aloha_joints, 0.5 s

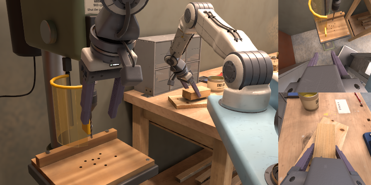R joints 71 61 77 127 -45 -66, 335 -763 19, -48 -34 -81, -57 82 -1, 65. L joints 0 0 122 27 47 -72, 635 105 259, 23 -33 -91, -82 -57 0, 44. Torso joints 796. Camera 535 583 463, 5 -95 -32, -100 -6 1
[0.004, -0.003, 2.137, 0.475, 0.823, -1.265, 0.55, 1.239, 1.056, 1.352, 2.217, -0.779, -1.145, 0.81, 0.796]

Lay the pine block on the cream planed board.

[0.004, -0.003, 2.138, 0.474, 0.822, -1.265, 0.55, 1.239, 1.071, 1.348, 2.206, -0.772, -1.131, 0.68, 0.796]
